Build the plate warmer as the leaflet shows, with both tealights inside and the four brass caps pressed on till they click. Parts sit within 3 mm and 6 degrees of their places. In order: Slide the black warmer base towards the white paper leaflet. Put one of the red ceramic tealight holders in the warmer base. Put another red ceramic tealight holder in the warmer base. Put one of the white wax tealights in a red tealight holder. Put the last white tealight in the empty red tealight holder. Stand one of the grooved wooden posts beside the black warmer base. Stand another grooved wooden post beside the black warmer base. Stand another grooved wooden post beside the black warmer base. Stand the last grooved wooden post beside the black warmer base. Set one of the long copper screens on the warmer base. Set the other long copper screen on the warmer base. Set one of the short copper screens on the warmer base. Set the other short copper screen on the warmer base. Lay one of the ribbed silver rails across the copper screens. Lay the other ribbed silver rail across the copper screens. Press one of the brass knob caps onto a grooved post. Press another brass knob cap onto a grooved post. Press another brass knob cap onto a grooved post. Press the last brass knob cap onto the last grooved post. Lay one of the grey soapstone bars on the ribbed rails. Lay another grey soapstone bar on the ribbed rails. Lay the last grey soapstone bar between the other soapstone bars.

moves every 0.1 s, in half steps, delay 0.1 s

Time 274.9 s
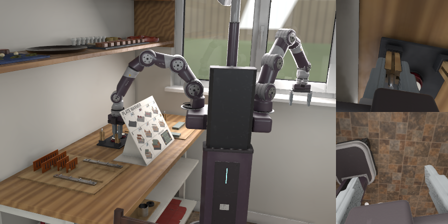C515 R701624765499600500599501489094e659521733 L431663720500600500407500538021e473551720

hold
L500498500
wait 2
L500476500
L500454500
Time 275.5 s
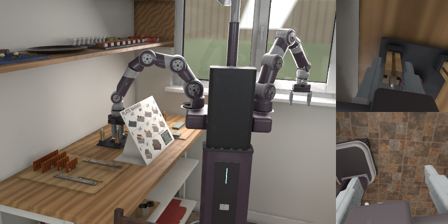C515 R700624765499600500599501489094e659521733 L431663720500600500407500538032e473551720

L500442500
L501442504
L502450523499504498500
L505464546499506498500
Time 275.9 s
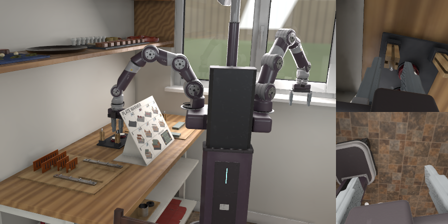C515 R701624765499600500599501489094e659521733 L431653720500600500407500538032e477544720

L507478577500510500500
L511486599500512500500
L515490611500514500500
L520496614502514499503
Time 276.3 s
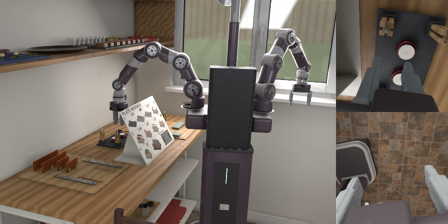C515 R700624764499600500599501489094e659521733 L432648732500600500409500543032e481541728

L525498614502514499500
L529500613502514499500
L535498611503514500500
L541498609503514500500
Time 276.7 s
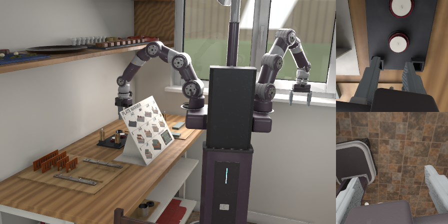C515 R700624765499600500599501489094e659521733 L437647758500600499415501552035e483541741

L547498607503516500500
L554500602502516499503
L560500597502514499500
L566500596502514499500
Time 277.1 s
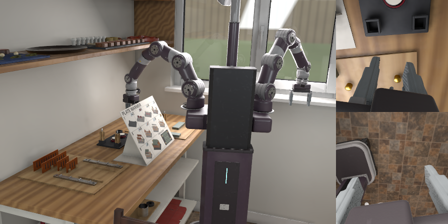C515 R701624765499600500599501489094e659521733 L445647778500600499420500560037e488542753

L572498591503514500500
L578498584503514500500
L586500578502514499500
L591500572502514499503
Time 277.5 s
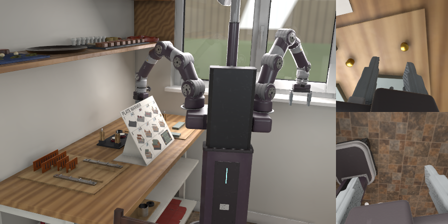C515 R701624765499600499599501489094e659521733 L461647800499600499428500569038e496542763

L596498566503514498500
L600498558503514498500
L604498550502514499500
L607500543502514499500
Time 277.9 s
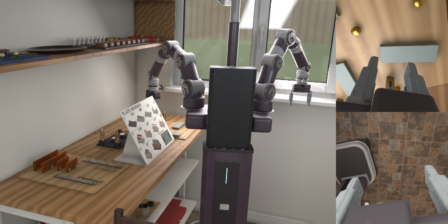C515 R701624765499600499599501489094e659521733 L478647813500600500434500575041e506542770

L609500539500514497500
L611498532500516497500
L612498527502516499500
L614498520502514499500
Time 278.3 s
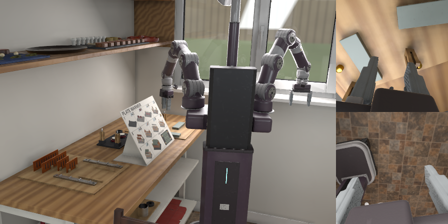C515 R701624765499600499599501489094e659521733 L503647823500600499443500582041e518542775

L615500517500514497500
L614500513500514497500
L610504508500514497500
L602508504500512497500
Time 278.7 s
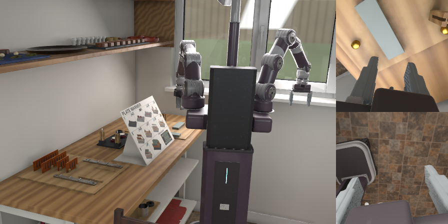C515 R701624765499600499599501489094e659521733 L527647827499600500452500588041e531541777

L577514500502510499500
L549518499502506499500
L522514499
hold
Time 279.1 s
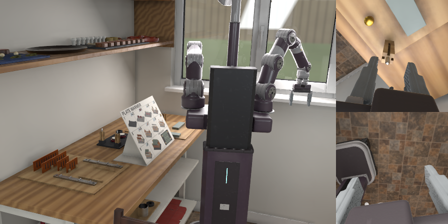C515 R701624765499600500599501489094e659521733 L544649827499600500458500591041e540543779

hold
hold
hold
hold
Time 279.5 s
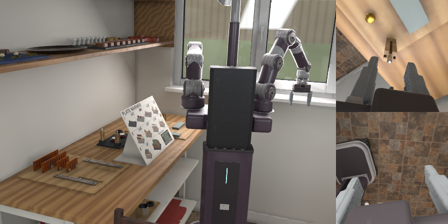C515 R701624765499600500599501489094e659521733 L545650827500600500459500591041e540543779

L498500497
hold
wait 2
L499516496
L500534493
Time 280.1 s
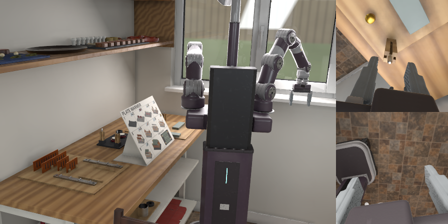C515 R701624765499600500599501489094e659521733 L545650827500600500459500591041e540543779

L500548493
L499552496
L499546496
L499532496
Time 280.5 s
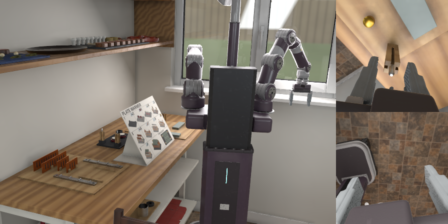C515 R701624765499600500599501489094e659521733 L545660826500600500459500591041e541549782

L499514498
L499504498
hold
hold
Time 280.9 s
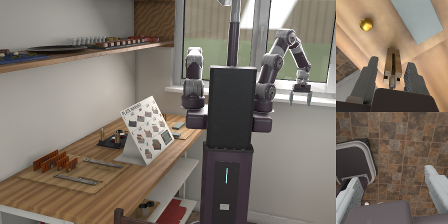C515 R701624765499600500599501489094e659521733 L545664826500600500459500591041e541552784

L499498498500500500472
hold
hold
hold
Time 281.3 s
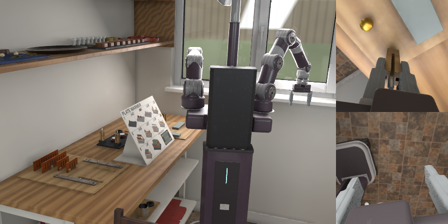C515 R701624765499600500599501489094e659521733 L545664826500600500459500591021e541552784

hold
L499498498500500500491
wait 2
L497482500
L492466496
L473454487500496500500
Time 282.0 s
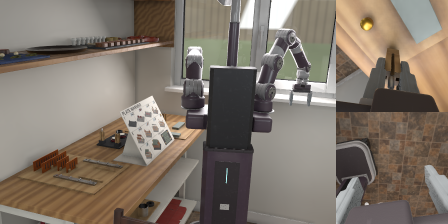C515 R701624765499600499599501489094e659521733 L545663826500600500459500591021e541551784

L451454477499490498500
L425460466499486498500
L406474458498484501500
L395486453498482501500
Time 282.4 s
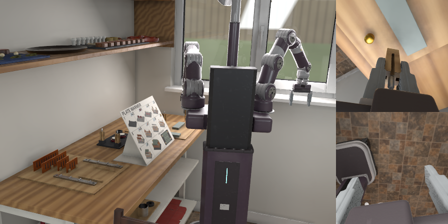C515 R701624765499600500599501489094e659521733 L533654821501600500452500588021e535543778

L393492453498480501500
L391496451498480501500
L391498451500480503500
L391498451500480503500
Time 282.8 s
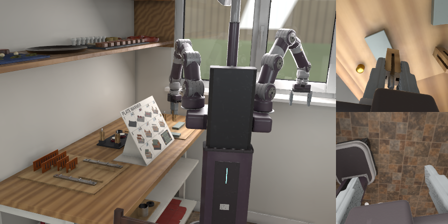C515 R701624765499600500599501489094e659521733 L511652811501600500440501580021e523540772

L393498453500482503500
L393500450498482501500
L393500450498480501500
L391500451500480503500
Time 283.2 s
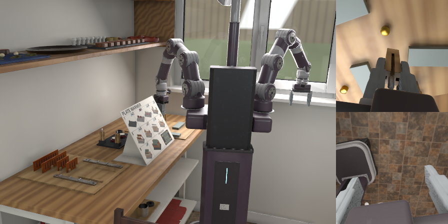C515 R701624765499600500599501489094e659521733 L489652802501600500430501571021e510539767

L393498453500480503500
L393498453500480503500
L393498453498480501500
L391498451498482501500
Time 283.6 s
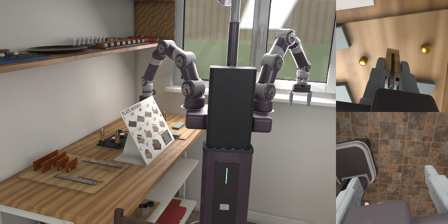C515 R701624765499600500599501489094e659521733 L467652792501600501420500560021e498541761

L391498451500482503500
L393500453500480503500
L394500452500480503500
L398504454500482503500
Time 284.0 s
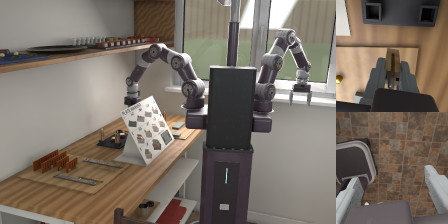C515 R701624765499600500599501489094e659521733 L447652784501600500414501551021e486546755

L406510458498482501500
L429516468498486501500
L454518479500492503500
L480512490
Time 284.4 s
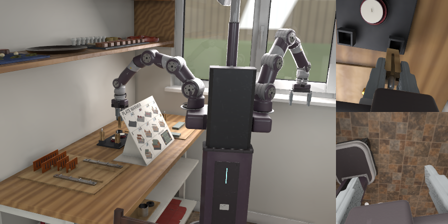C515 R700623765499600500599501489094e659521733 L428654775501600500408501539021e476554751

L495504496
hold
hold
hold
hold
